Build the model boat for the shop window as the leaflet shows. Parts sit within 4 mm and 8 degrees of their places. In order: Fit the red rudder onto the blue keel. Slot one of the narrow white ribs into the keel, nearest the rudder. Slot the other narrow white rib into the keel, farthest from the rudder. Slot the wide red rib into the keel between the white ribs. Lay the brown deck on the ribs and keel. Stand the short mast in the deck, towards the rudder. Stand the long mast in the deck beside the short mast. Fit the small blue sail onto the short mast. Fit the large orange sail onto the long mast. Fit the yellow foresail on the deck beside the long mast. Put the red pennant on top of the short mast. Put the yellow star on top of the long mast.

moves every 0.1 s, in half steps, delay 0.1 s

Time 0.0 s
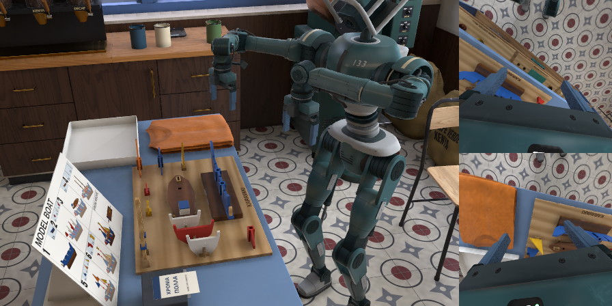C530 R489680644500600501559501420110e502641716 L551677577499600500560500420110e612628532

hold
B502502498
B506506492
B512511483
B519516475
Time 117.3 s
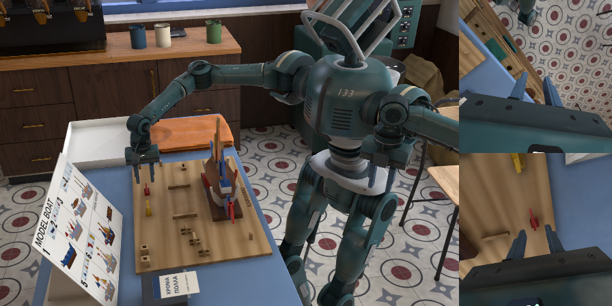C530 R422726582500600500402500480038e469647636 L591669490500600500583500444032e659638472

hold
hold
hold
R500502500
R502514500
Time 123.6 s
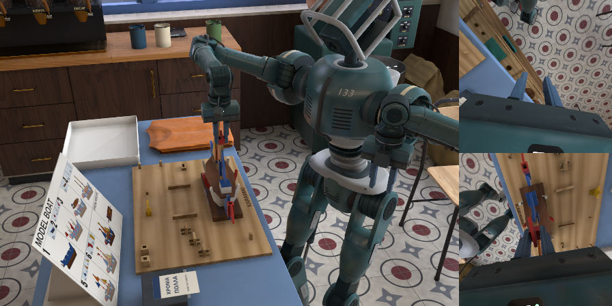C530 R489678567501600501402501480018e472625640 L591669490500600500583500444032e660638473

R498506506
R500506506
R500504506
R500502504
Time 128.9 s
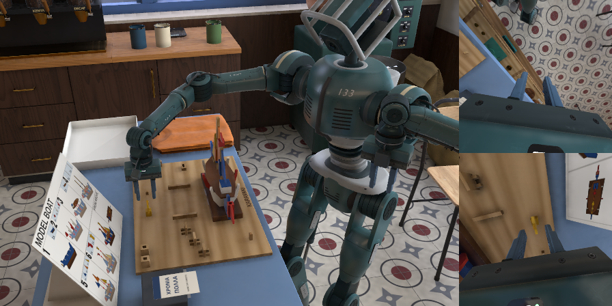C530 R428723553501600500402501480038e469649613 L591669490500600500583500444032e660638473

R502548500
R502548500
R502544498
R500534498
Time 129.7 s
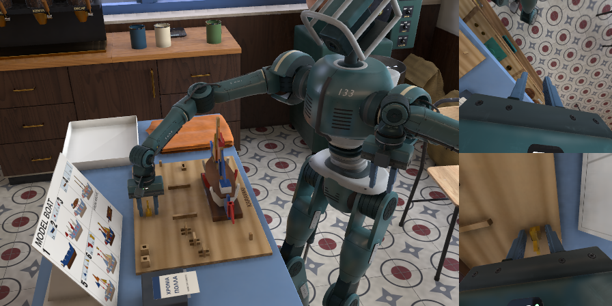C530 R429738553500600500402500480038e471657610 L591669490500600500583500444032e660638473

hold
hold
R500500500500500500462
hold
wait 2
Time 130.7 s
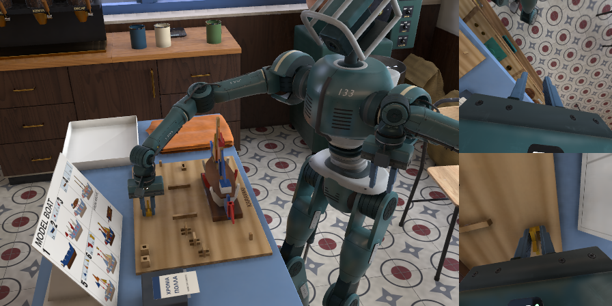C530 R429738553500600500402500480019e471657610 L591669490500600500583500444032e660638473

R500472500
R500460500e495474510
R500440502e493464513
R504418502500500498500e493456517
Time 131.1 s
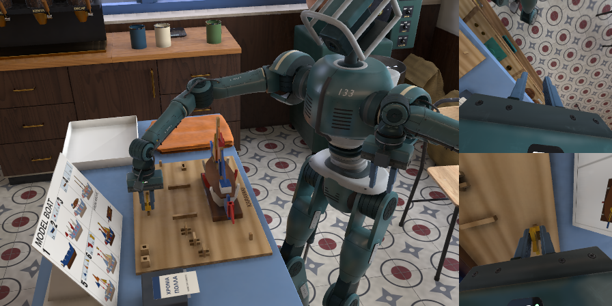C530 R429731553500600500402500480019e470654611 L591669490500600500583500444032e660638473

R513406507e492450529
R529408516e494446546
R546416528e495454560
R559424535e500460570
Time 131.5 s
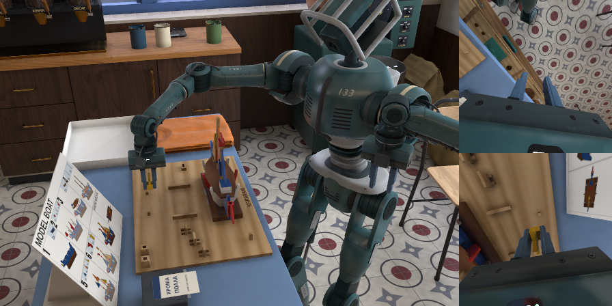C530 R433710555500600500402500480019e469643619 L591669490500600500583500444032e660638473

R567430540
R571434540
R571434540
R569434540502500496500
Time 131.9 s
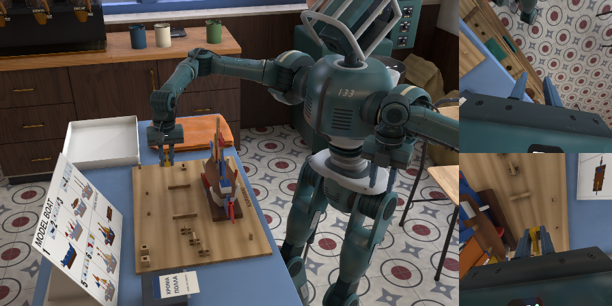C530 R448695564499600500402499480019e469635634 L591669490500600500583500444032e660638473

R569434540
R569434540
R569432540500500498500
R571432540e517478540
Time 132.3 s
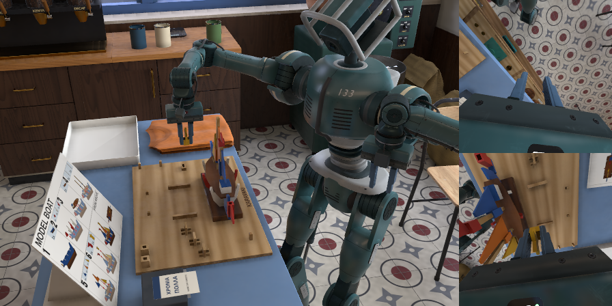C530 R463680573500600500402500480019e472631646 L591669490500600500583500444032e660638473

R571432540
R571432540
R567440538
R563452537
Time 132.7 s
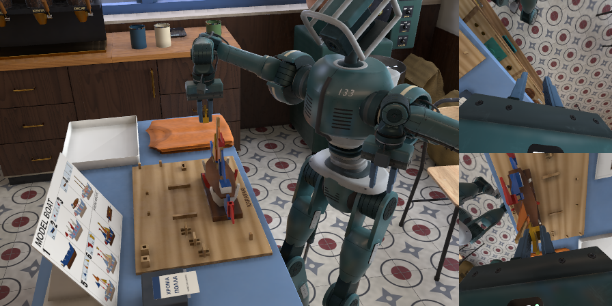C530 R478665582500600500402500480019e476627654 L591669490500600500583500444032e660638473

R550476528
R525506514
R508518503
hold
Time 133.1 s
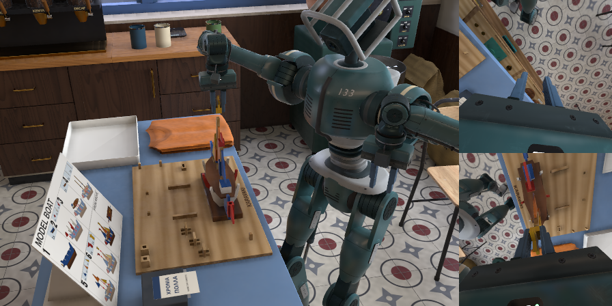C530 R486662587500600500402500480019e478626659 L591669490500600500583500444032e660638473

hold
hold
R500502500
R498506498500498498500
R496510498
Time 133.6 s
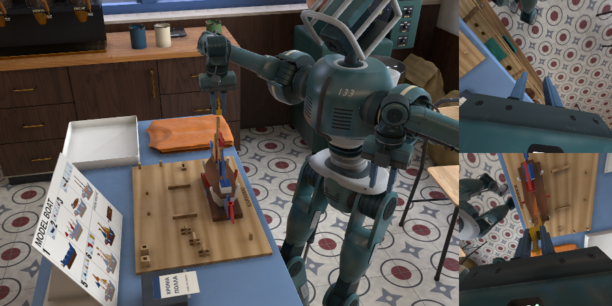C530 R486662587501600501402501480019e478627659 L591669490500600500583500444032e660638473

R496510498
R498510500
R500508500
R500508500
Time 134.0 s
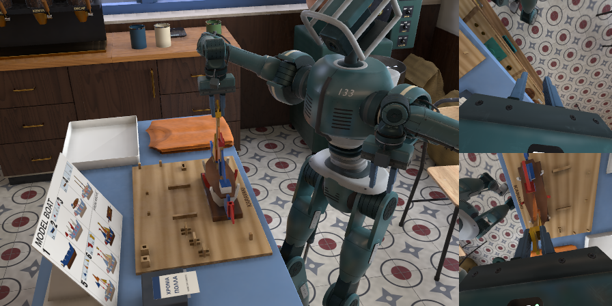C530 R486665586502600501402502479019e478628659 L591669490500600500583500444032e660638473

R500510500
R498508502
R496506506
R493504507
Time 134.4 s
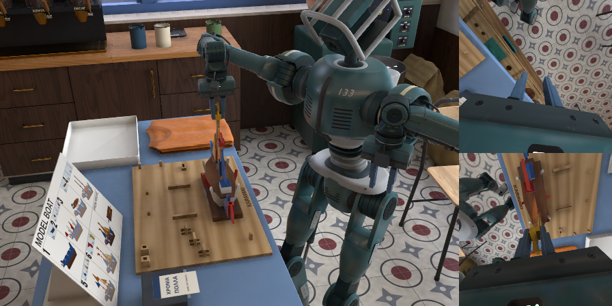C530 R486666587502600501402502479019e478629659 L591669490500600500583500444032e660638473

R493504507
R495504508
R497506510
R497506510
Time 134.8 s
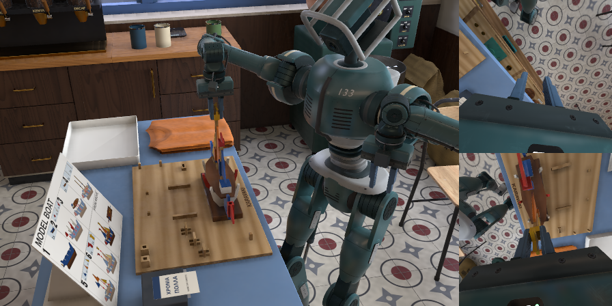C530 R484667588502600501402502479019e478630661 L591669490500600500583500444032e660638473

R497506508
R500504506
R500502502
R500502496
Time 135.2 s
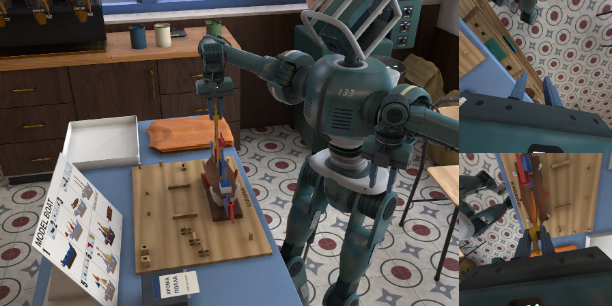C530 R484669590502600501402502479019e479631663 L591669490500600500583500444032e660638473

R501504492
R503504490
R503504488
R503504490
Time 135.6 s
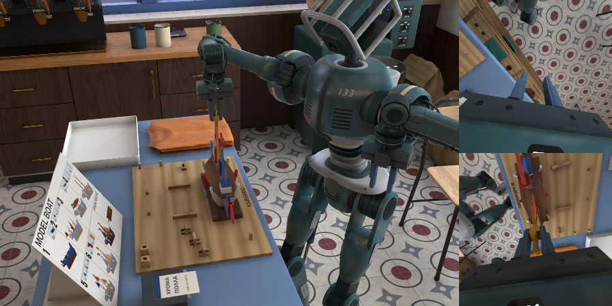C530 R484669589501600501402502479019e478631662 L591669490500600500583500444032e660638473

Re500494498
hold
hold
R500500500
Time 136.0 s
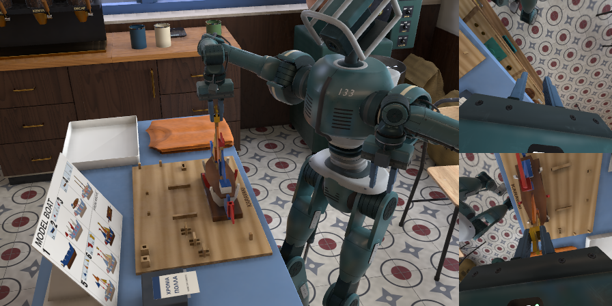C530 R485669587501600501402501479019e478629661 L591669490500600500583500444032e660638473

hold
hold
hold
R500500500500500500520
hold
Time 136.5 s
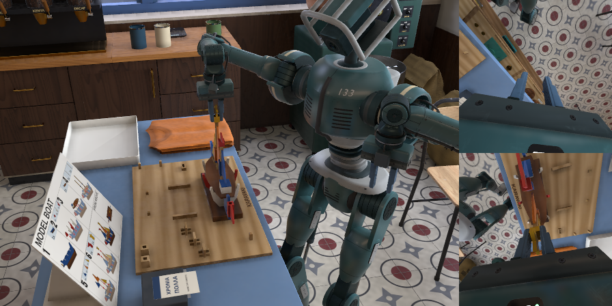C530 R485669587502600501402502479019e478629661 L591669490500600500583500444032e660638473

hold
hold
hold
R500494500
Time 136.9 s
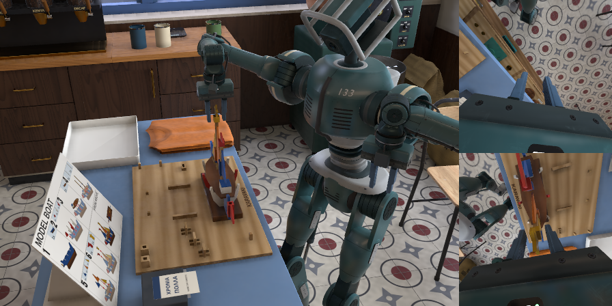C530 R485669587502600501402502479039e478629661 L591669490500600500583500444032e660638473

R500484500
R500468500
R500454500
R498438500
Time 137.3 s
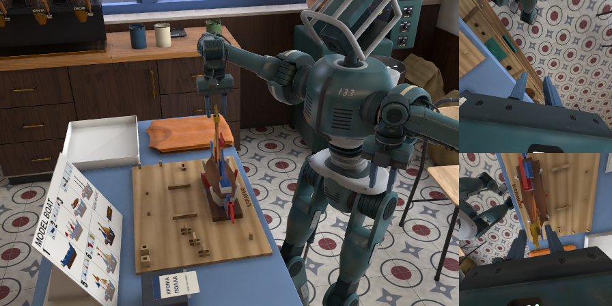C530 R485664587502600501402502479039e478628660 L591669490500600500583500444032e660638473

R494422498
R471442486
R440476469e492482469
R419506459e489490465
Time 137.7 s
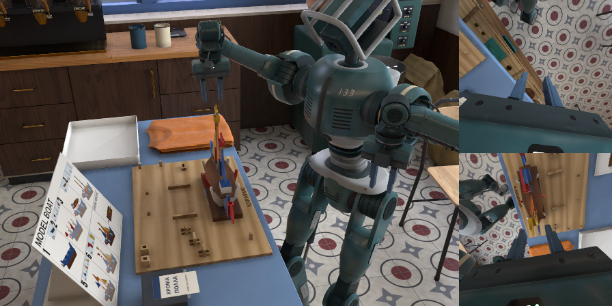C530 R480651585502600501402502479039e478623656 L591669490500600500583500444032e660638473

R413524459
R413534459
R415534457
R423540462
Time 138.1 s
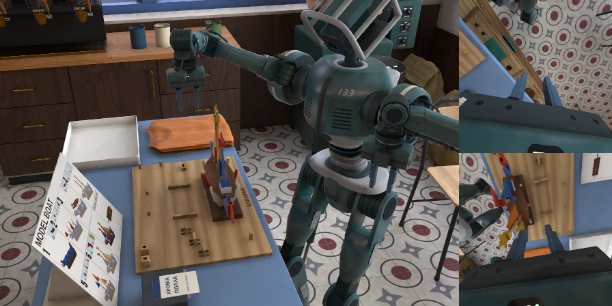C530 R461656576502600501402503479039e475622647 L591669490500600500583500444032e660638473

R436548469
R459546483
R483536493
R496520498
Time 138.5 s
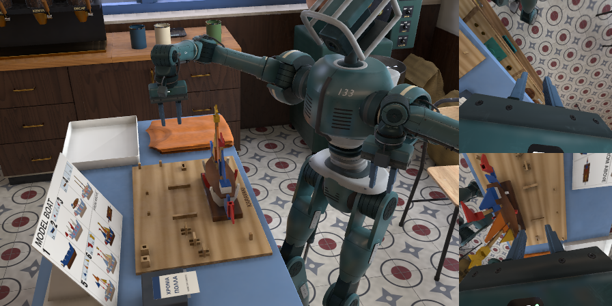C530 R450665570502600501402502479039e472625640 L591669490500600500583500444032e660638473

hold
R500502500
hold
hold
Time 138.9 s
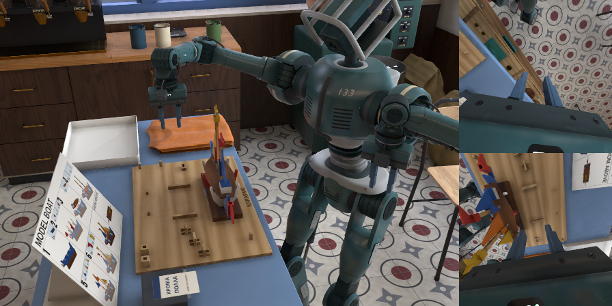C530 R450666570502600501402502479039e472626640 L591669490500600500583500444032e660638473

hold
hold
hold
hold
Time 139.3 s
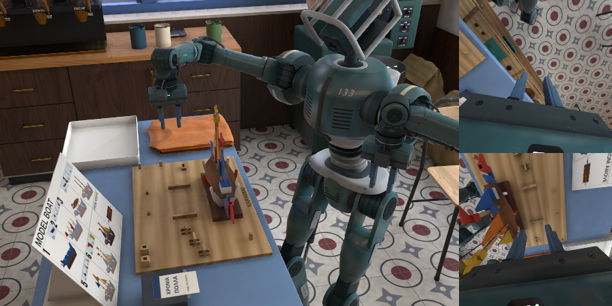C530 R450666570502600501402502479039e472626640 L591669490500600500583500444032e660638473

hold
hold
hold
hold
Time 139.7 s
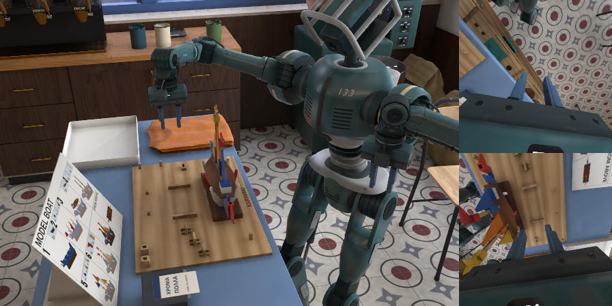C530 R450666570502600501402502479039e472626640 L591669490500600500583500444032e660638473

done
